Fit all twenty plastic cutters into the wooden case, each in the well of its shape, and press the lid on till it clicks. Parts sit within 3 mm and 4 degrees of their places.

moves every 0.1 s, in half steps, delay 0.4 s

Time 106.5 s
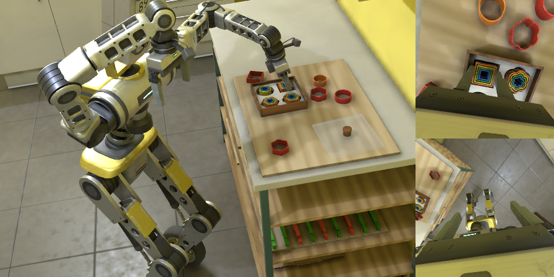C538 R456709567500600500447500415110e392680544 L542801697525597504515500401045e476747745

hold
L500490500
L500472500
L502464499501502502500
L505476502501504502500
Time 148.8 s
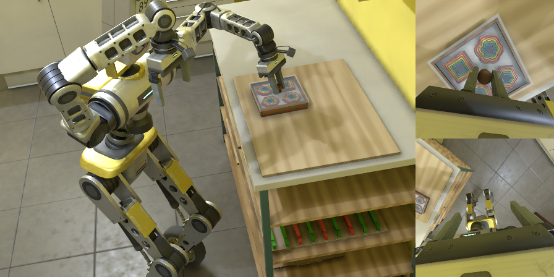C538 R456709567500600500447500415110e392680544 L533797685521597486441501419029e474748746

hold
L500500500500500500516
hold
hold
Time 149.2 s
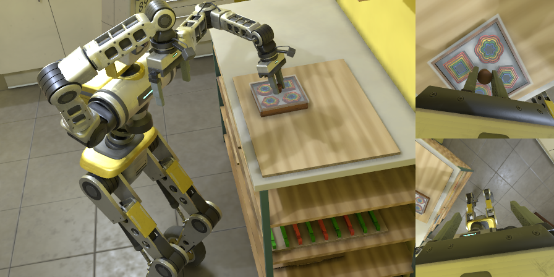C538 R456709567500600500447500415110e392680544 L533797685521597486441501419029e474748746

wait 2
L498496501502500504500
L497490499
L497480499501500502500
L493470499
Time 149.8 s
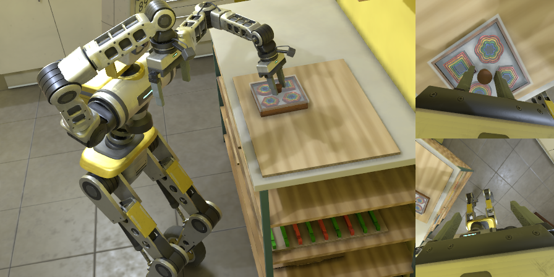C538 R456709567500600500447500415110e392680544 L533797685521597486441501419045e474748746

L480456496
L464446496
L447442493
L436446492
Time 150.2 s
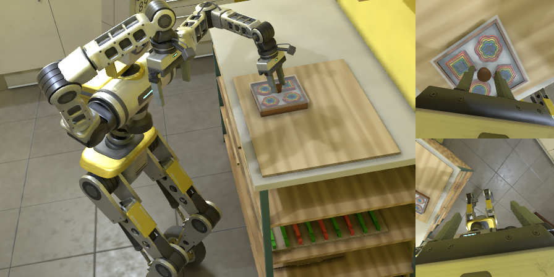C538 R456709567500600500447500415110e392680544 L532793685519597487441500419045e475747746

L440458492e488516504
L454472494e494512501
L476488497
hold
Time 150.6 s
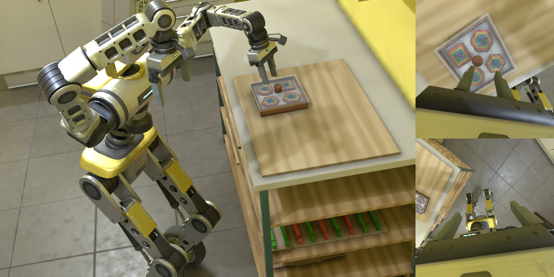C538 R456709567500600500447500415110e392680544 L520780683520597487441501419045e472748747

hold
L500500500
L500500500
hold
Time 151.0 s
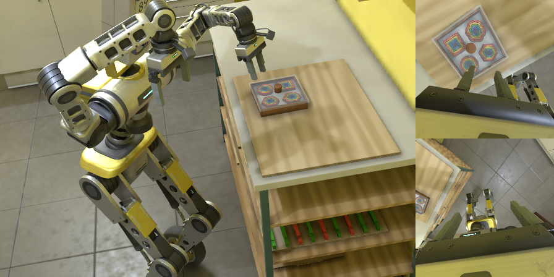C538 R456709567500600500447500415110e392680544 L516777682519597487441501419045e471750747

hold
hold
hold
hold
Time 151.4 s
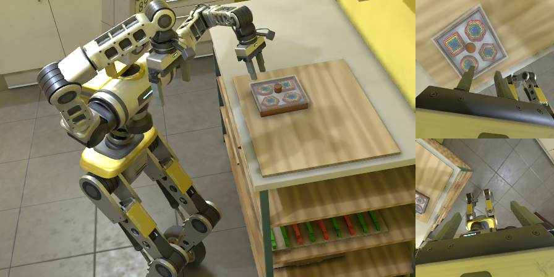C538 R456709567500600500447500415110e392680544 L516777682519597487441501419045e471750747

hold
hold
hold
hold
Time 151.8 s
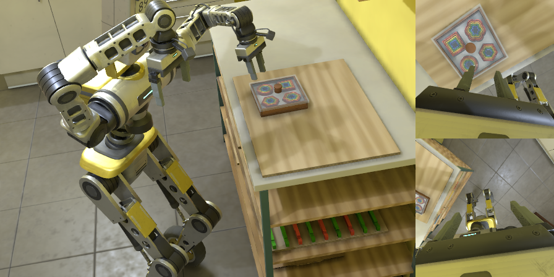C538 R456709567500600500447500415110e392680544 L516777682519597487441501419045e471750747

done
